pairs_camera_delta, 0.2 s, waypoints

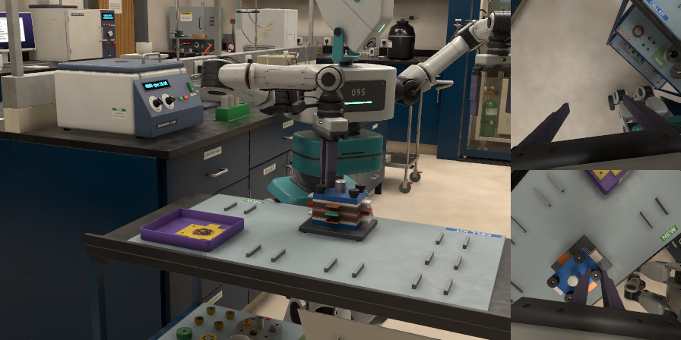R 182 29 1550, 0 97 24, -24 -23 94, 24. L 713 -180 1853, -1 97 24, -92 9 -39, 128. Base. Camera 521, 1 -97 -24

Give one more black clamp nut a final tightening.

R: position x=-1 y=+0 z=+0 rotation rx=+0.0 ry=+0.5 rz=+0.1 grip=+10 | L: position x=+0 y=+0 z=+0 | base forward=+0 left=+0 turn_left=+0.0
